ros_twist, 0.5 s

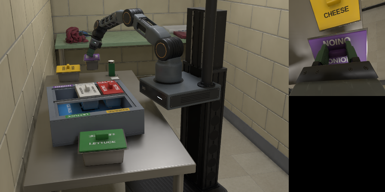R 281 -621 169, 40 -13 -91, -32 -95 0, 48. Base. Camera 917 1411 639, -42 -84 -34, -89 45 -1

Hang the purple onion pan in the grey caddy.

twist: {linear: {x: 0.143, y: 0.149, z: 0.093}, angular: {x: -0.01, y: 0.00, z: 0.06}}
gripper: {position: 0.038}
cmd_vel: {linear: {x: 0.000, y: 0.000}, angular: {z: 0.000}}
